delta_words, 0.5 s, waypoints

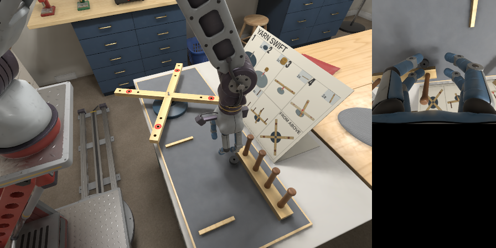R 96 514 375, -1 100 0, -25 0 97, 42, tips 19 -29 146, 18 29 147, -18 29 146, -18 -29 146. Base. Camera 608, -3 75 66, 100 4 0

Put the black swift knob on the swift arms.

R right 16 down 21 near 31 ccw 3 open 1t500500500i500500499m500500500r500500500 B500500500
